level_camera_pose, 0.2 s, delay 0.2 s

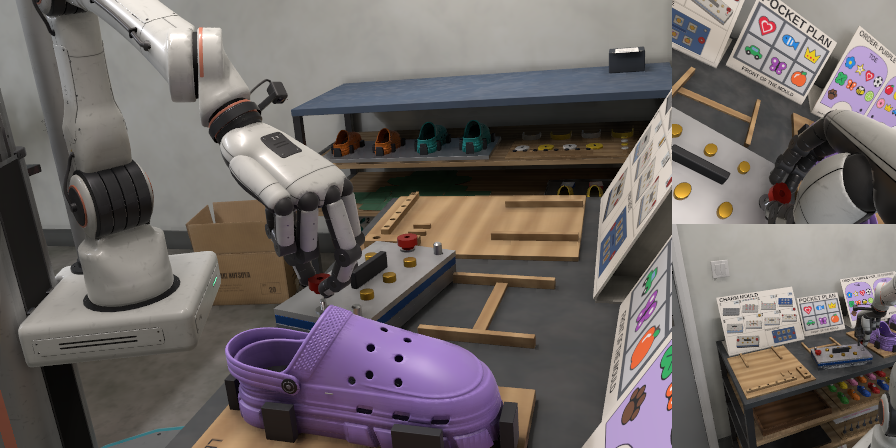R -58 332 815, 1 100 1, 77 0 -64, 19, tips 21 47 176, 34 86 177, 8 88 178, -15 61 79, -31 59 72. Base. Camera 1224, -4 31 95, 99 11 0
R485583454501600501577500436019t500500500i500500500m500500500r500500500l500500500 B500500500

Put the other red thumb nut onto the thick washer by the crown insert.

R485585453500600500577500436005t500512497i499496499m500490497r500501500l501500500
